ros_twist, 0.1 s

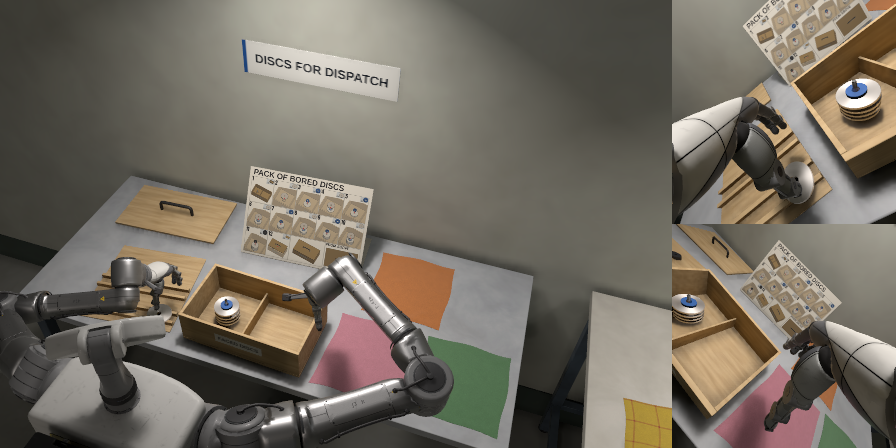R 575 -210 233, 0 0 -100, 95 30 0, 104, tips 9 -10 133, 25 112 135, 6 113 135, -11 113 131. L 560 260 122, 3 0 -100, -100 2 -3, 87, tips 10 1 134, 25 -102 135, 7 -103 135, -11 -43 71. Base. Camera -433 -581 1539, 70 23 -68, 33 -95 2

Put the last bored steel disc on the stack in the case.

right_twist: {linear: {x: 0.000, y: 0.000, z: 0.000}, angular: {x: 0.00, y: 0.00, z: 0.00}}
right_gripper: {position: 0.104}
right_thumb: {thumb_x: 0.000, thumb_y: 0.000, thumb_z: 0.000}
right_index: {index_x: 0.000, index_y: 0.000, index_z: 0.000}
right_middle: {middle_x: 0.000, middle_y: 0.000, middle_z: 0.000}
right_ring: {ring_x: 0.000, ring_y: 0.000, ring_z: 0.000}
left_twist: {linear: {x: -0.030, y: 0.103, z: -0.135}, angular: {x: 0.00, y: 0.04, z: 0.10}}
left_gripper: {position: 0.087}
left_thumb: {thumb_x: 0.000, thumb_y: 0.000, thumb_z: 0.000}
left_index: {index_x: 0.000, index_y: 0.000, index_z: 0.000}
left_middle: {middle_x: 0.000, middle_y: 0.000, middle_z: 0.000}
left_ring: {ring_x: 0.000, ring_y: 0.000, ring_z: 0.000}
cmd_vel: {linear: {x: 0.000, y: 0.000}, angular: {z: 0.00}}
